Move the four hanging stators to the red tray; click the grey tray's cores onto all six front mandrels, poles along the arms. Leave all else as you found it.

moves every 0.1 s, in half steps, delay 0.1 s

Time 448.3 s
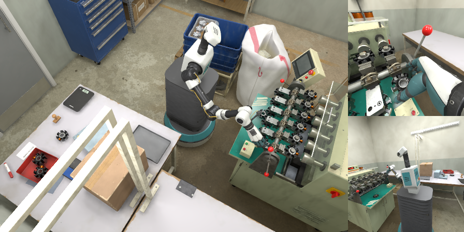C558 R650867433561579509523493403096t515488623i520604625m504601626r486597624l471592608e575886497

Ri500501500l501508496
Rr500503499
hold
R500498504
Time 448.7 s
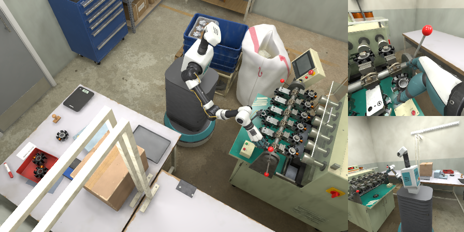C558 R650867433561579509523493403096t515487623i521605625m504606626r487607622l472604603e575886497

R502508504
R506520503
R506530503500498500500
R504534504
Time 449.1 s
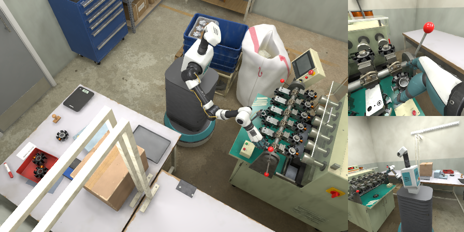C558 R651871433561579509524493403096t515487623i521604625m504606626r487607622l472604602e575888498

R502534504
R502532504
R502530504
R502524504
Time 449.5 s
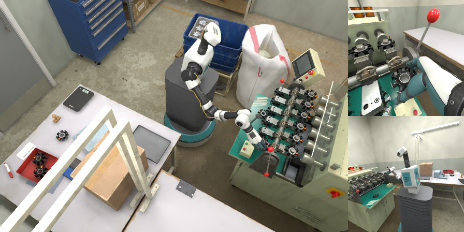C558 R651878433561579510524493403096t515487623i521604625m504606626r487607622l472604602e572892500

R500514504
hold
R500500504
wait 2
Rt500515501m500489499r500490500l501492504
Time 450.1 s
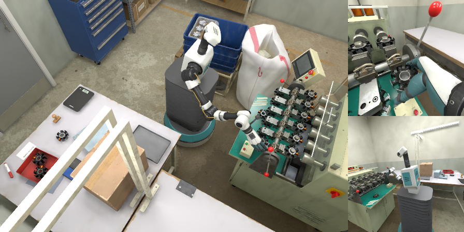C558 R652880433561578509524493403096t515487623i521606624m504606626r487607622l472604602e572893501

Rt500517501m500488499r500488500l501491504
Rt500514501m500489500r500489500l501492504
Ri499495502m500499500r500498500l500499500
Rt501529500i499482504m500493500
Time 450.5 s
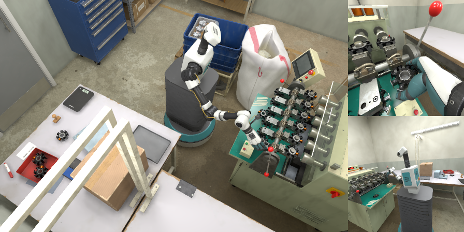C558 R652880434561578509524493403088t515499624i521606624m504597625r487594622l472596607e572893501

Rt503551493i499471505m500486500
Rt504560486i499467504m500482499
Rt504560484i499466503m501479498r500499500l499503499
R498492502r500498500l499501500
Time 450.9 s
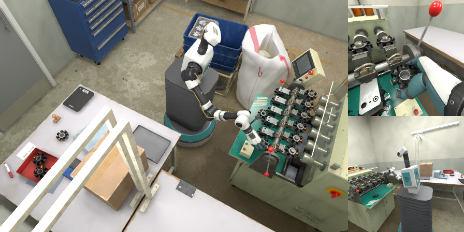C558 R652880434561578510524493403083t516503625i522603625m504597625r487596622l473594607e572893501

R494482502
R479474508
R447476514
R420484523500502500500t505557485i498469503m500481499
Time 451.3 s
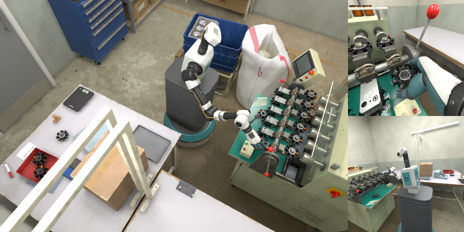C558 R648878434561578510524493403082t514502625i522602625m504597625r487594622l472594607e569894499

R404492526t504549490i498474503m500483499
R410502526t504541494i498479504m500486500
R425530520t503532497i499485503m501488500
R453558514t503523499i499489503m501491500
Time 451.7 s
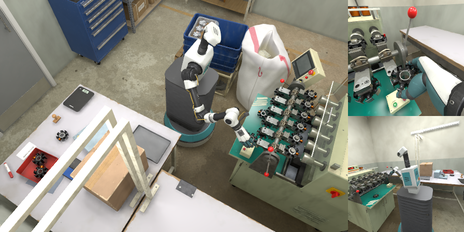C558 R630880439561579509523493403084t514502625i521604625m503598625r487594622l472594607e549900496

R479584508t503533497i499481504m501486500
R494596504t505553489i499470504m501481499
R502602504t505560485i499465504m501479499
R512584501t505561483i499465503m501478498r500498500l500499500
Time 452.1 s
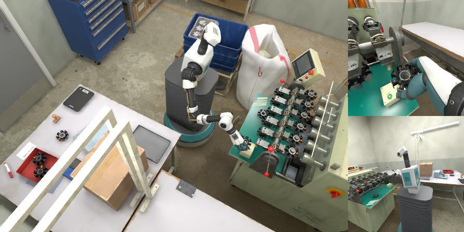C558 R628899439561579509523493403083t515501624i522602625m504597625r487594622l472594607e539907501

R534558495
R547524492i498467502
R549500492
R534494495t508562483i498469502
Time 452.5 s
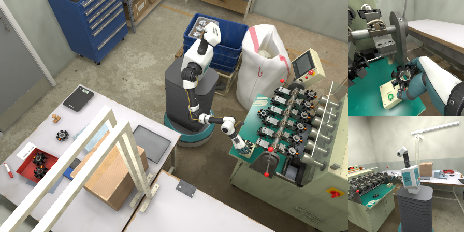C558 R635907438561579510523494403082t513501624i522599626m504596625r487592622l472593607e547909506

R516490499
R502494502
hold
hold
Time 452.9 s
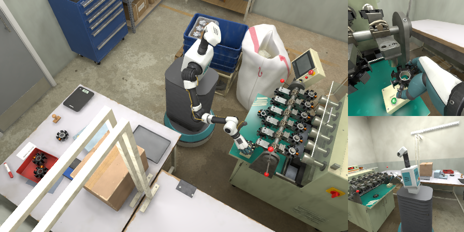C558 R638907437561579509523494403081t514502624i521599626m504597625r487592622l472593607e550908506

hold
R514494499
R530492495500502500500
R544490494
R548492494500504498500
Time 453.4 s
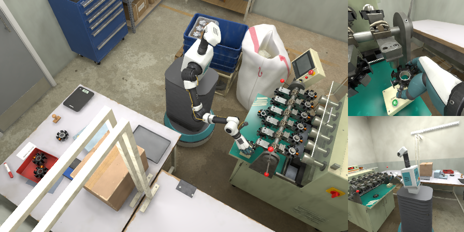C558 R641907436561579509523494403081t514502624i521599626m504597625r487592622l472593607e556907507

R542492494t508561482i498470502
R534492495
R518486498
R506482501t505554487i499474503m500481499
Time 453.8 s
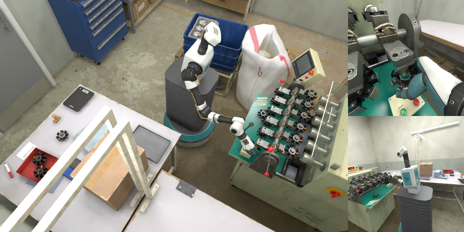C558 R650906435562578508521494403081t516502625i520600625m504597625r487592622l472593607e563904508

R498480502t503546492i499479503m500484499
R498480502t501537495i500484503m501486499
R500480502t500528498i500488503m501489500
R500480502t500519500i500493502m501491500
